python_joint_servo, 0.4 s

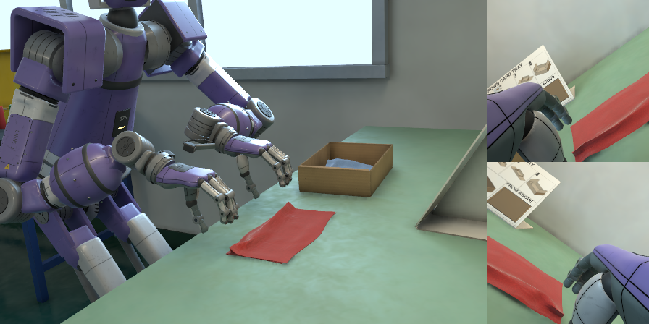R joints 11 26 -13 139 -10 -58 34, 437 -180 858, 45 0 -90, 90 0 45, 61, tips 15 4 124, 21 80 125, 4 80 126, -12 81 121. L joints 61 30 -79 130 -24 -94 78, 438 26 858, 45 0 -89, -89 0 -45, 65, tips 15 -3 124, 21 -82 125, 4 -82 125, -13 -82 122. Torso joints 413. Base. Camera 988 -957 1228, -51 82 -27, 86 51 -8
right.servo_j([0.186, 0.459, -0.226, 2.423, -0.179, -1.012, 0.586])
right.gripper.move(0.061)
right.move_thumb(0.015, 0.004, 0.124)
right.move_index(0.021, 0.080, 0.125)
right.move_middle(0.004, 0.080, 0.126)
right.move_ring(-0.012, 0.081, 0.121)
left.servo_j([1.071, 0.532, -1.375, 2.269, -0.415, -1.647, 1.354])
left.gripper.move(0.065)
left.move_thumb(0.015, -0.003, 0.124)
left.move_index(0.021, -0.082, 0.125)
left.move_middle(0.004, -0.082, 0.125)
left.move_ring(-0.013, -0.082, 0.122)
torso.move(0.413)
base.move(0.000, 0.000, 0.000)

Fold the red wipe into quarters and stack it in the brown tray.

right.servo_j([0.392, 0.482, -0.225, 2.473, 0.015, -1.335, 0.529])
right.gripper.move(0.052)
right.move_thumb(0.015, 0.013, 0.124)
right.move_middle(0.004, 0.081, 0.126)
right.move_ring(-0.013, 0.081, 0.122)
left.servo_j([1.164, 0.499, -1.258, 2.316, -0.158, -1.749, 1.264])
left.gripper.move(0.057)
left.move_thumb(0.015, -0.011, 0.124)
left.move_index(0.021, -0.082, 0.126)
left.move_middle(0.004, -0.083, 0.125)
left.move_ring(-0.013, -0.083, 0.122)
